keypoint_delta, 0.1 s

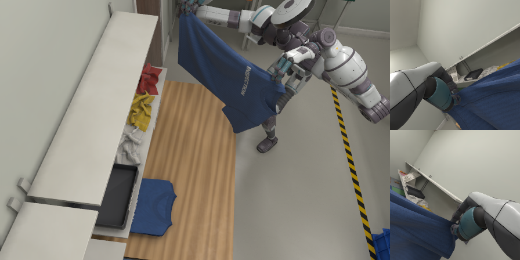R 24 857 1356, -44 81 -38, -62 -58 -53, 0, tips 22 51 151, 31 70 154, 6 67 153. L 411 859 908, -44 82 -37, 62 57 54, 1, tips 25 -49 152, 29 -72 155, 6 -69 154. Base. Camera 2194, 5 81 58, 100 -7 0

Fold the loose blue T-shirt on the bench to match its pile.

R500500500t502518493i499485494m500494497 L500500500497497497503502502t500480492i500516493m500506497 B499521485
